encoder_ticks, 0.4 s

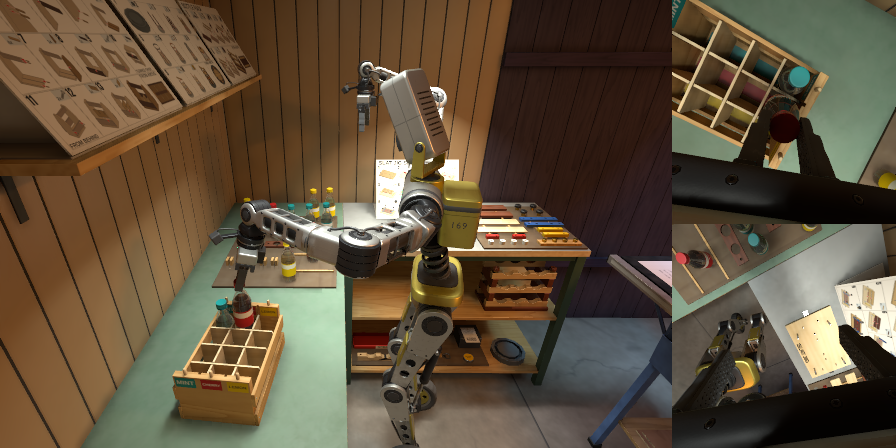R joints 6 138 21 89 -38 111 -164, 302 -356 509, 0 0 -100, 0 -100 0, 110. L joints 118 67 -112 94 -93 81 50, 498 409 247, 28 12 -95, 40 -92 1, 28. Torso joints 471. Base. Camera 60 1130 826, 21 -87 -45, -97 -23 0
2119,3620,2286,3060,1610,3307,178,110,3386,2813,769,3120,994,2965,2613,28,471,0,0,2048

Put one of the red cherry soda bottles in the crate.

2120,3618,2286,3061,1610,3307,178,110,3311,2822,737,3142,947,2870,2645,0,472,0,0,2048
